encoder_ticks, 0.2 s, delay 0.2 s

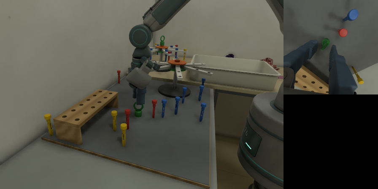R joints -1 38 99 0 44 -25, 598 14 90, -1 0 -100, -45 89 0, 38. Torso joints 142. Base. Camera 485 648 409, 15 -90 -41, -98 -18 3
2032,2477,3172,2047,2545,1758,38,142,0,0,2048

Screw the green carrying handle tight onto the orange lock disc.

2033,2492,3169,2047,2533,1754,38,142,0,0,2048
